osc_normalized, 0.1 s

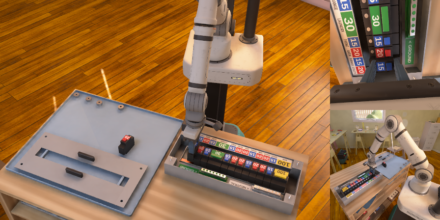R 562 -21 887, 0 1 -100, 97 -22 0, 39. Base. Camera 1563 72 2003, -72 -14 -68, -18 98 -2

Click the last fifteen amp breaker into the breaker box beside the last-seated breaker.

[0.001, 0.000, -0.028, 0.000, 0.000, 0.000, 1.00, 0.000, 0.000, 0.000]
